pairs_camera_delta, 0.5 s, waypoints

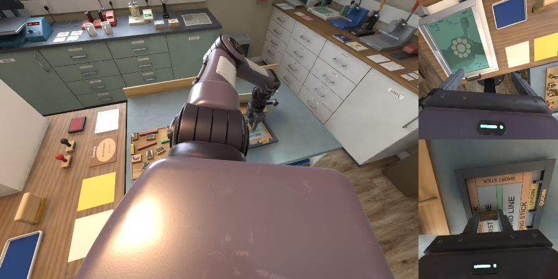R 232 -79 894, 0 60 80, 26 77 -58, 41. L -459 317 248, 0 60 80, 9 -80 60, 110. Base. Head -85 53. Camera 1561, 0 -60 -80

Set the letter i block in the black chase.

R: position x=+0 y=+1 z=+2 rotation rx=+0.3 ry=-0.5 rz=-0.5 grip=+15 | L: position x=+0 y=+0 z=+0 rotation rx=+0.1 ry=+0.0 rz=+0.0 | base forward=+0 left=+0 turn_left=+0.0 | head pan=+0.1 tilt=+0.0
